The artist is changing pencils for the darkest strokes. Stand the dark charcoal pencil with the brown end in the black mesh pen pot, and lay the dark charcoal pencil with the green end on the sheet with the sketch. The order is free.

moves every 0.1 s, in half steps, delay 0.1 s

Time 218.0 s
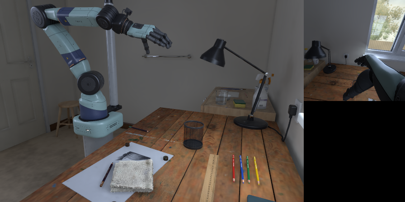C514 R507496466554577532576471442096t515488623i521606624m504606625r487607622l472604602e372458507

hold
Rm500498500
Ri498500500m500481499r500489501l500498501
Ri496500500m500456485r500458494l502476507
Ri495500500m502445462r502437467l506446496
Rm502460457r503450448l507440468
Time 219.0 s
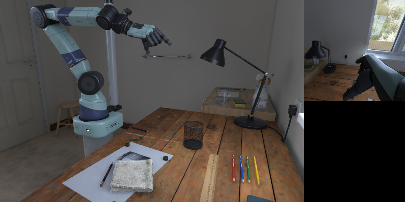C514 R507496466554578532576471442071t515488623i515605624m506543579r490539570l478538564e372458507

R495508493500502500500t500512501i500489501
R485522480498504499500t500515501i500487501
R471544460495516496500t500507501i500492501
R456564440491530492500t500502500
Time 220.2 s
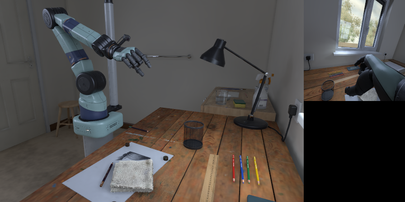C514 R492518443565574482530454416050t515502624i516591625m506543574r490540566l479539560e376457525

R459566443492576504500e634458518
R460566445495576503500
R460564448498576506500
R459564450501576506500
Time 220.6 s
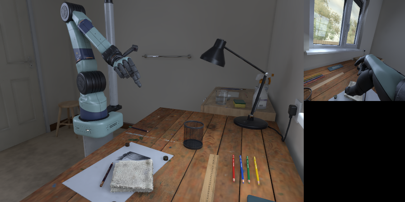C514 R486527434553573456497450414050t515502624i516591625m506543574r490540566l479539560e396451532

R461562450503576505500
R463562451505576504500
R464560452507576504500
R466560453510574501500
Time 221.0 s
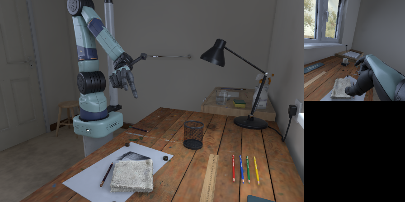C514 R479537426531574441465451420050t515502624i516591625m506543574r490540566l479539560e412445517

R466560453511574499500
R467560452514574496500
R467562452514574493500
R467562452515574492500
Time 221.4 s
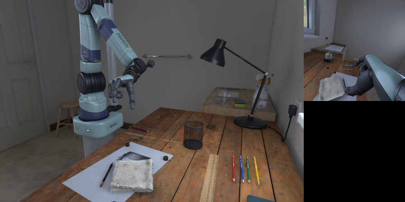C514 R474545418509578438437456436050t515502624i516591625m506543574r490540566l479539560e428446499

R467564452514572486500
R467564449514570483500
R467566449514570480500
R465568448514570477500
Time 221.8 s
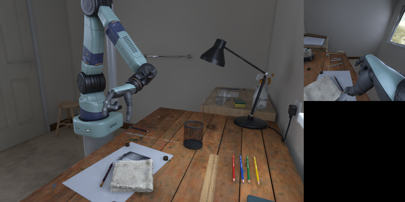C514 R468555411492582444415465461050t515502624i516591625m506543574r490540566l479539560e440450484

R464576446512568473500e540542418
R461584441509568471500
R461594441506558471500
R459604440504546477500
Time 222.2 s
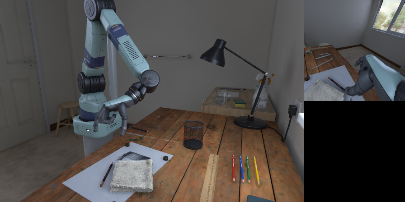C514 R462566404485587453403479492050t515502624i516591625m506543574r490540566l479539560e447456472

R466602451503530484500
R474592463
R484568479501508496500
hold
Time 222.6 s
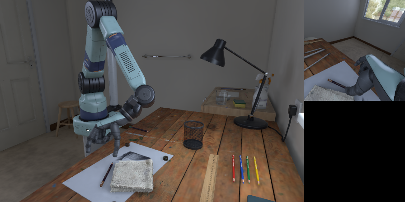C514 R457581396485589457401487508050t515502624i516591625m506543574r490540566l479539560e450464459

R497518495
hold
hold
hold
R500502500
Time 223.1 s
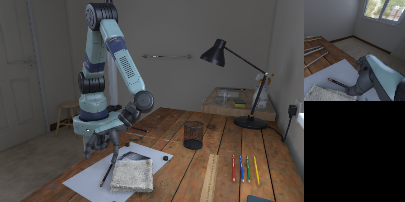C514 R457585395485589457401488509050t515502624i516591625m506543574r490540566l479539560e451467456

R500506500
R500510500
R500514500
R500516500500502500500
R500516500
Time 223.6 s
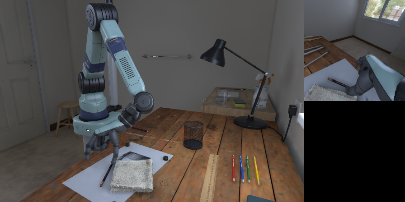C514 R457586395485589457401488509050t515502624i516591625m506543574r490540566l479539560e452468455

R500516500
R500516500
R498518499
R498516499
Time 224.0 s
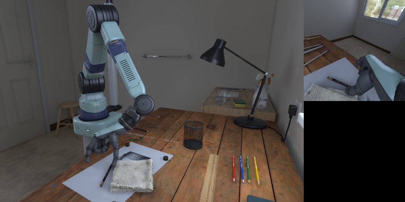C514 R457588395485589458401488510050t515502624i516591625m506543574r490540566l479539560e453469454

R500512500
R500510500
R500510500
R500510500
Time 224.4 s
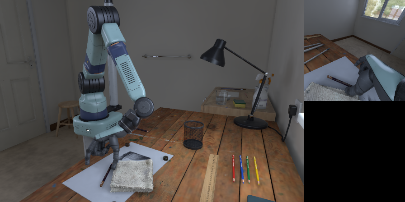C514 R457590395485589458401487510050t515502624i516591625m506543574r490540566l479539560e454470453

R500510500
R500510500
R500510500
R500500500
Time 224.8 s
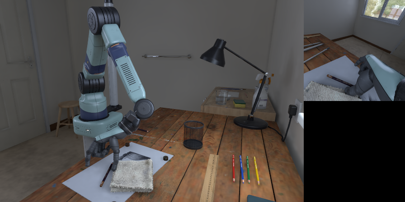C514 R457592395485589457401488510050t516502624i516591625m506543574r490540566l479539560e454471452

hold
Rt498500500
hold
hold
hold
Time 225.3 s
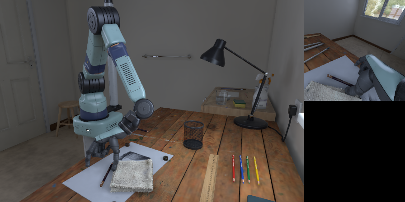C514 R457592395485589458401488510050t515502624i516591625m506543574r490540566l479539560e454471452

R494500501t499501500
R489498501
R475498502
R463498503
R456498505
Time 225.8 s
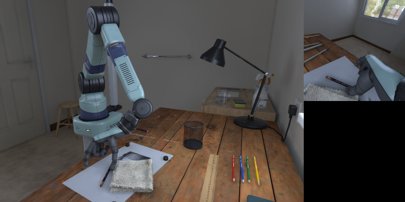C514 R455591396485589458401488510049t514503624i516591625m506543574r490540566l479539560e453471452

R459498505t501501499i500496496
R472494505498498499500t502508493i500487482
R487490503500494497500t501512484
R503490505499488494500t500510484i501491488
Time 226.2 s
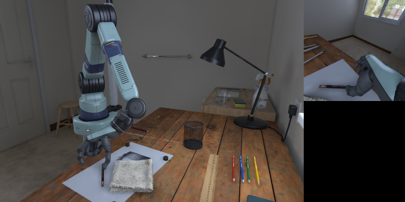C514 R449591396485589457401488509037t516509620i516580614m506543574r490540566l479539560e451469453

R513492506501480493500t500509489i501490497
R521500509501472490500t501510496i501488500
R527508512500466487500t501512499i501490501
R529516512500464487500
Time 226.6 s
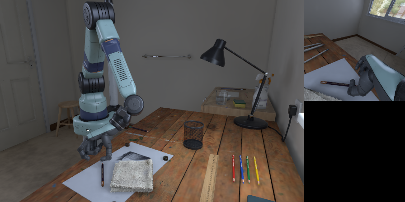C514 R451590397493590456400492499018t517522607i517567608m506543574r490540566l479539560e449466456

R529522512502464486500t501506500
R525522511502470488500t500495499i501496498
R519520508502476491500t500501497i502491495m500500498r500500498l500500498
R510514506t500501500i500500499m500501500r499500500l501500500
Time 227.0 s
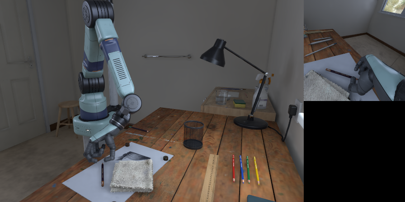C514 R456593399506590457402498482011t517527606i518562607m506543574r490540566l479539560e448464458

Ri499503502r500500501
R502504501t500499501i499503502m500500501r500500501l500500501
Rt500501500i499502501m500500501
Ri500501500
hold
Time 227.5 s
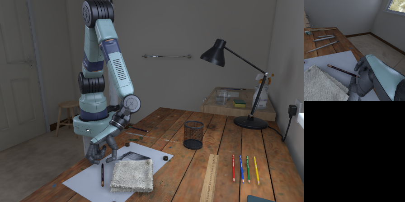C514 R457594399510590457403500477009t517530606i518563608m506544574r490540566l478539560e448464458

R500500500500498500500
R499504502
R499508504498496499500
R497512503
R497514503
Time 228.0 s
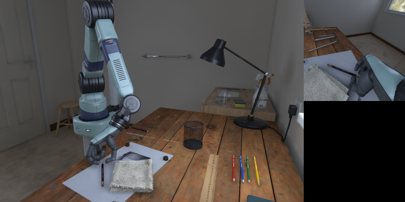C514 R457595400510590457403500476008t517531606i518563608m506544574r490540566l478539560e448464458

R499514502
R499512502
R500512500
R500510500
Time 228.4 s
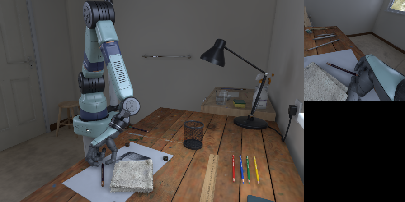C514 R457597400511590457403500475008t517531606i518563608m506544574r490540566l478539560e449465457

R500512500
R500510500
R500500500
hold
Rt500499501
hold
